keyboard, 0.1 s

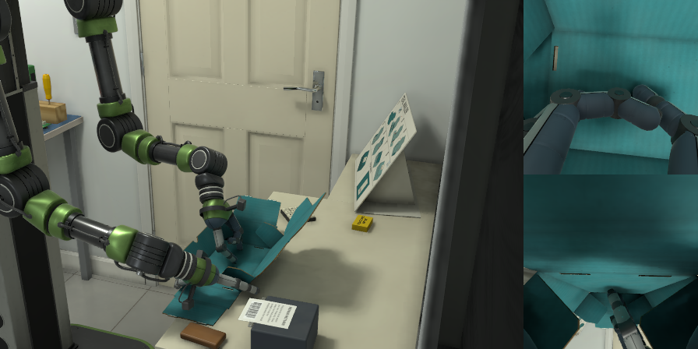R -99 787 1181, 30 73 61, -94 10 34, 126, tips 0 -100 129, 12 98 132, -12 103 128. L -54 759 1303, 45 89 -9, -34 8 -94, 19, tips 0 31 146, 12 22 98, -12 -31 147. Base. Camera 1563, 0 39 92, 100 -1 0

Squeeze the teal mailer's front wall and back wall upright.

R> r5 i2 l1 thumb 0 2 1 index 0 -4 3 middle 0 0 -2 L> z11
